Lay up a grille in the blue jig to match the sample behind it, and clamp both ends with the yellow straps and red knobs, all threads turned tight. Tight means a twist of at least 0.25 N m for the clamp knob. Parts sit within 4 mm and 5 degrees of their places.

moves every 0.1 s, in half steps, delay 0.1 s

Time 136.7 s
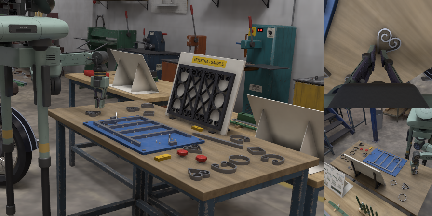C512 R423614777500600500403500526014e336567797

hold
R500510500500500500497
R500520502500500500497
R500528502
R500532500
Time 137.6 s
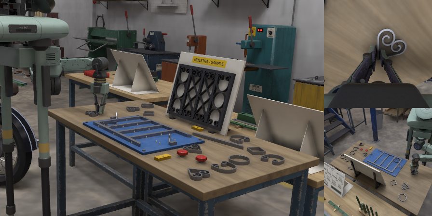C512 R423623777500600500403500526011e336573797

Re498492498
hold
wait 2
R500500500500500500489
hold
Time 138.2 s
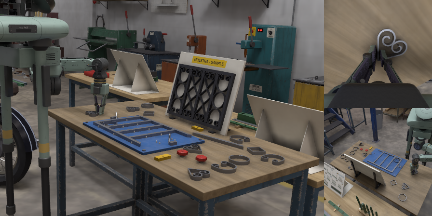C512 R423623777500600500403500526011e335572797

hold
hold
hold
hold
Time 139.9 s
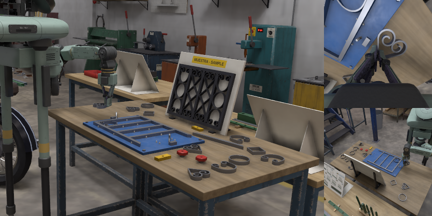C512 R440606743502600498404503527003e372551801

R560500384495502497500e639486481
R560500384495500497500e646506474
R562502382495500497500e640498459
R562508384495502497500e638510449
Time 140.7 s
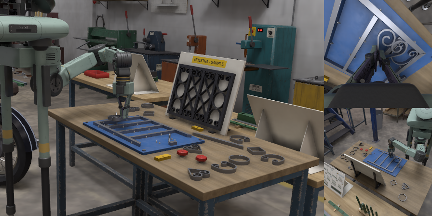C512 R464610697505600494404507528003e424551783

R504524491e510512498
R500512500e500506502
R500504502e498502502
hold
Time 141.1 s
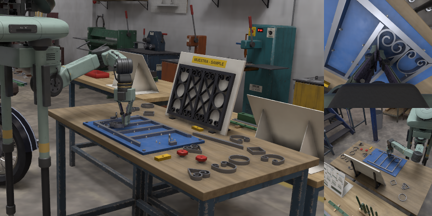C512 R465615695506600493404508528003e425553783

R500500500
hold
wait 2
R500502500498500502500
R500504500
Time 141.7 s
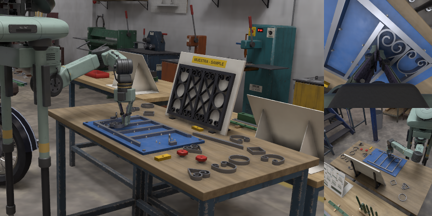C512 R465615695506600493404508528003e425553783

R502506500498500502500
R500506500
R500508500
R498508502
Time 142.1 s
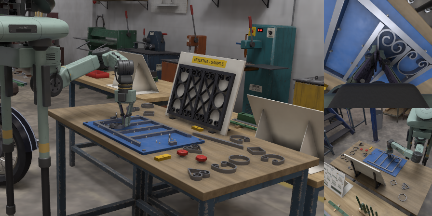C512 R465616695505600492404507528003e425554783

R498508502500500502500
R498508502503500503500
R500508500505500505500
R502510498510500506500
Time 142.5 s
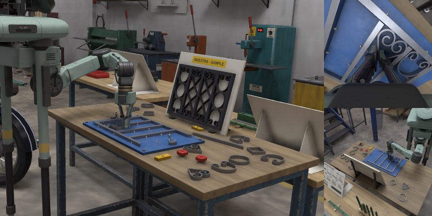C512 R465618696503600493404505528003e427555782

R502510498510500506500
R502508498507500505500
R502506498505500503500
hold
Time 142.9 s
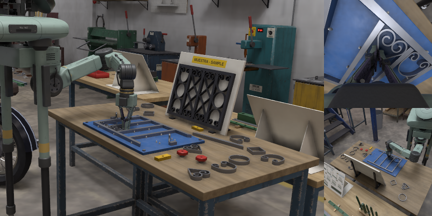C512 R465620695499600499404499528003e431554778

R500502500
hold
hold
R500500500
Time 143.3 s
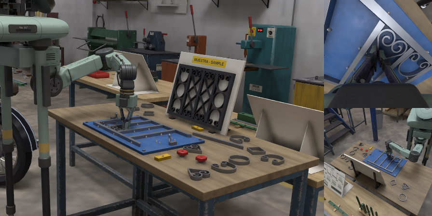C512 R465620695499600500404499528003e431554779

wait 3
R500500500500500500510
R500500500500500500504
hold
hold
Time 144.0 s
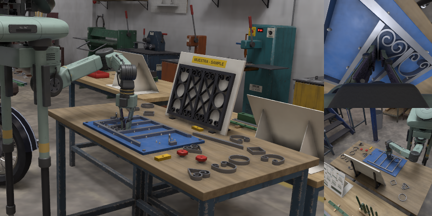C512 R465620695499600500404499528010e431554779

hold
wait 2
R500488500
R500472500502500498500
R500448500
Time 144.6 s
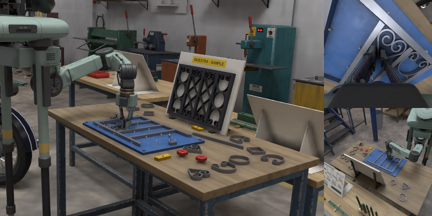C512 R465618695500600500404500528010e430552778

R500432500e489468496
R500436500e489470496
R500454500e493478495
R500476500
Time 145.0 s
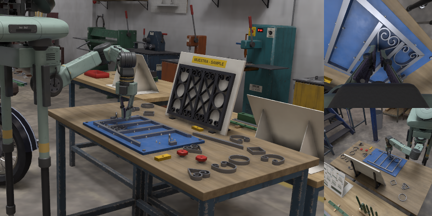C512 R465605695500600500404500528010e428547777

R500492500
hold
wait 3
B500498500
B499496500
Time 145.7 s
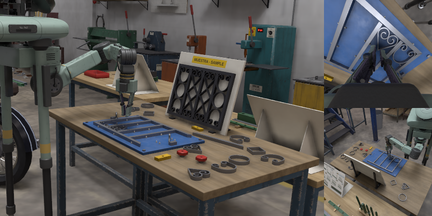C512 R465604695500600500404500528010e428546777

B497492500
B496489500
B496486500
B495483500
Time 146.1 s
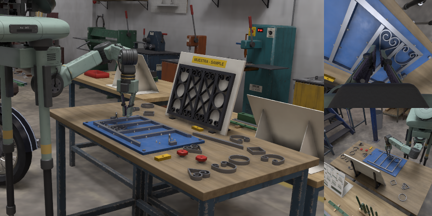C512 R467604692500600500404500528010e431546773

B494480500
B493476499
B492474499
B492471500
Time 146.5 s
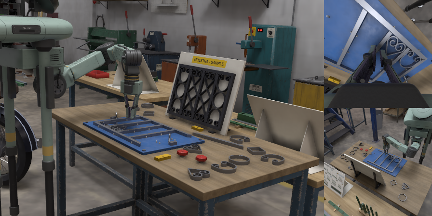C512 R473604684500600500404500528010e437546765

B491469500
B490467500
B489465499
B489463499
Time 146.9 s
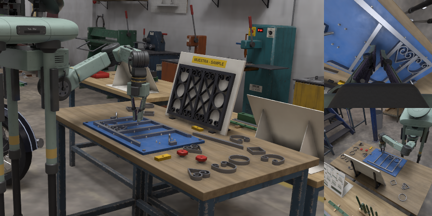C512 R481604672500600500404500528010e446546753

B489461499
B488460500
B487458500
B487457500
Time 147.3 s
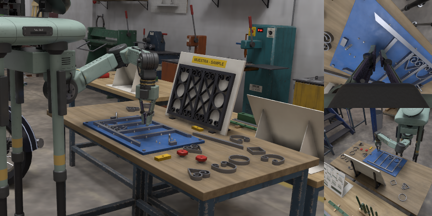C512 R492604657500600500404500529010e456546738

B487456499
B487456499
B487455499
B487455500
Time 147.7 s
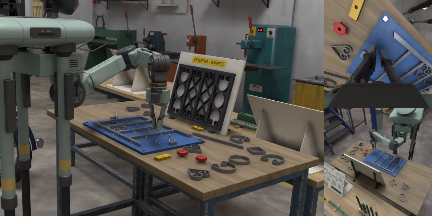C512 R503604641500600500404500529010e468546721

B486454500
B486455499
B487455499
B487457499
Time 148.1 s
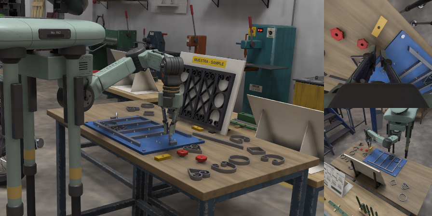C512 R515604623500600500404500529010e481546704

R500500502 B487457500
B488459500
B488459500
B489461499
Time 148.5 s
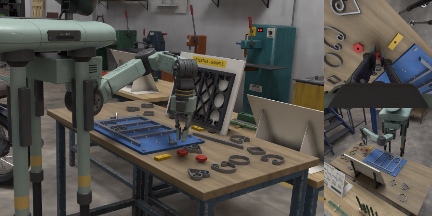C512 R527604608500600500404500529010e492546688

B489463499
B490466499
B490467500
B491469500
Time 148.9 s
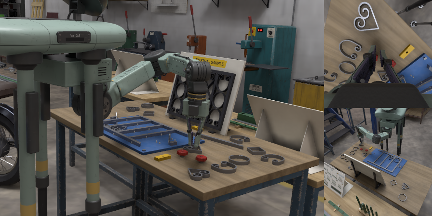C512 R536604594500600500404500529010e501546675

B491472500
B492474499
B493477499
B494481500
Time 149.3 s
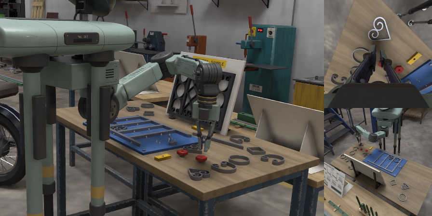C512 R543604583500600500404500529010e508546665

B495483500
B496486500
B497489500
B498492500
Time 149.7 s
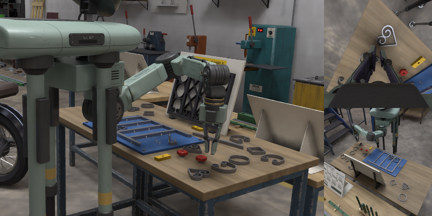C512 R548604577500600500404500529010e512546660

hold
hold
hold
R498500517500498500503
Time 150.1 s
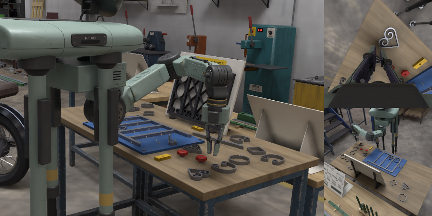C512 R548604576500600500404500529010e512546659

R498502539500496500500
R496504573500490500500
R494504600500486500500e425516560
R495504614500484500500e412516563
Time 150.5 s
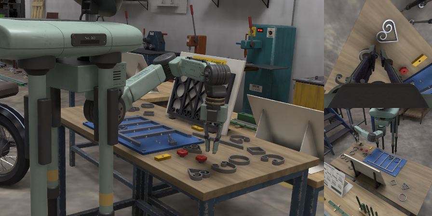C512 R548604588500600500403500524013e502549669

R494506620500480500500e406520558
R494508622500478500500e407522549
R492508623500480500500e409522541
R494510618502482502500e417520533
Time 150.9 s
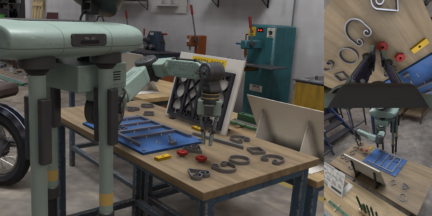C512 R547606614500600499400500510013e481554680

R495516614502482502500e428520524
R495526587502486500500
R496532556502490500500
R498532529
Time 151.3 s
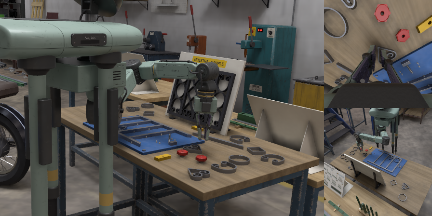C512 R545610636500600499400500498013e469559684

R500524510502496500500
R500512502
R500502500500500500500
hold
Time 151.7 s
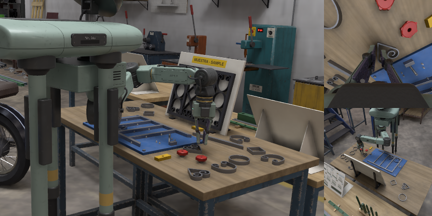C512 R545614638500600500400500496013e468561685

hold
hold
R500510500
R498520502
R499528504
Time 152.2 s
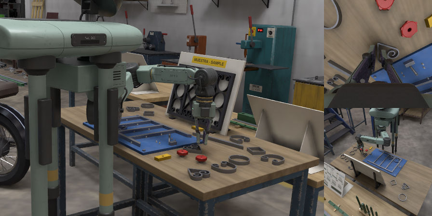C512 R545616638500600500400500496013e468562685

R500530502e498510502
R500530500e498508502
R500524500
R500514500
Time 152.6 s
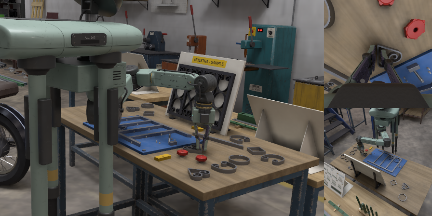C512 R545622639500600500400500496013e468565686

R500506500
R500502500
hold
hold
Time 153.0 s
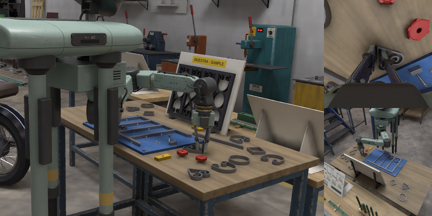C512 R545623639500600500400500496013e468565686

R500500500500500500487
hold
hold
hold
hold
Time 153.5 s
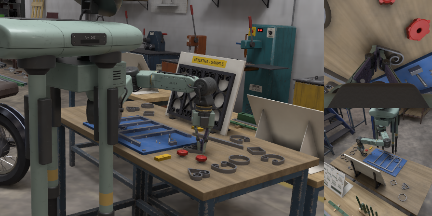C512 R545623639500600500400500496003e468565686

hold
hold
hold
R500482500
R498464502500498500500
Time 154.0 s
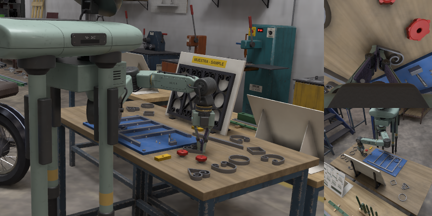C512 R545623639500600500400500496003e468565686

R489442507502486500500
R478434513502474502500e474456493
R455440526502464502500e447456493
R431456540500454502500e417470496
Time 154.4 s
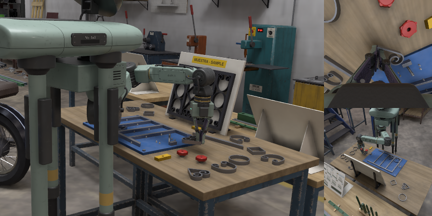C512 R542611641500600501402500483003e461557685

R413476552502448502500e394480493
R402490559503442503500e382490487
R398498559503438503500e378492478
R398500559505436503500e378490468
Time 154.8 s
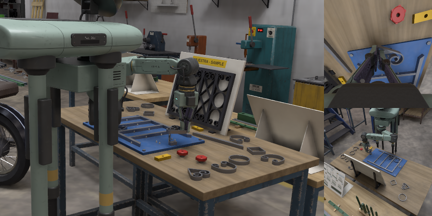C512 R522606653499600503417501444003e435554682

R398500559505436503500e384494458
R399500561505436503500e389496451
R399500561506438501500e393500444
R397502562506438501500e398500437
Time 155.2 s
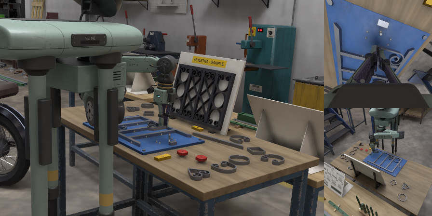C512 R501606666497600505452503412003e410554671

R398508559506442501500e406508435
R408514555504450501500e423512441
R433526541504462501500e445514457
R457534526504472501500e470512474
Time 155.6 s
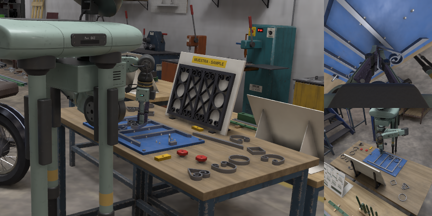C512 R480608678495600507491506401003e393557659

R482530510502484502500
R495522503
R500512500500498500500
hold
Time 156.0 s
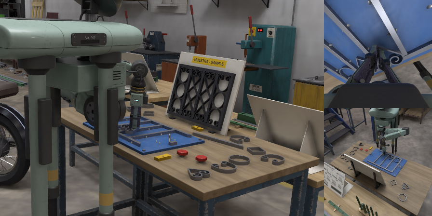C512 R476614681494600508501508400003e391559658

hold
R500498500
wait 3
R498502502498500500500
R499504504
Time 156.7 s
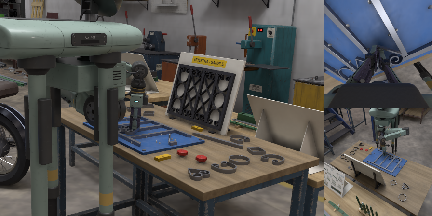C512 R476615681494600507502507400003e391559658

R498506502498500498500
R500506500
R502506498
R503508497
